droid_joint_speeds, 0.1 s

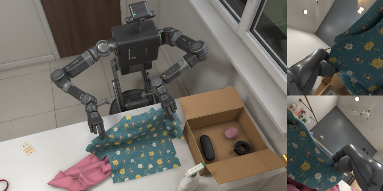R joints 57 69 -45 107 -164 32 -125, 630 -360 178, 76 -2 -65, 65 13 75, 0, tips 14 37 125, 24 50 126, 7 51 127, -10 43 56, -22 42 51. L joints 118 15 -118 104 18 -81 100, 627 26 179, 74 19 -64, -67 17 -73, 0, tips 12 -38 125, 24 -47 125, 7 -51 127, -10 -43 56, -22 -42 51. Torso joints 229. Camera 1321 -344 1401, -58 18 -80, 29 96 0

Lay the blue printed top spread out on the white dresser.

[-1.29, -0.12, 1.18, 0.33, 0.03, 0.04, -0.37, 1.00, 0.000, 0.000, 0.000, 0.000, 0.000, 0.000, 0.000, 0.000, 0.000, 0.000, 0.000, 0.000, 0.000, 0.000, 0.000, -0.17, -0.06, -0.06, 0.31, -0.04, -0.45, 0.21, 1.00, 0.000, 0.000, 0.000, 0.000, 0.000, 0.000, 0.000, 0.000, 0.000, 0.000, 0.000, 0.000, 0.000, 0.000, 0.000, 0.004]
